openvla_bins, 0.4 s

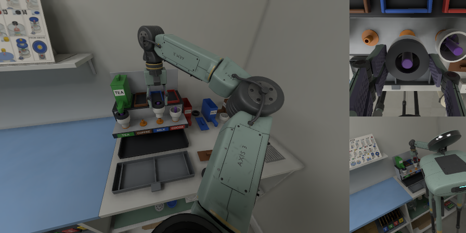R -77 -67 539, 0 79 61, 98 -12 16, 57. Base. Head 13 38. Camera 546, 0 -79 -62

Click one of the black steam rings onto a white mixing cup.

126 129 131 128 128 128 102 128 128 128 128 128
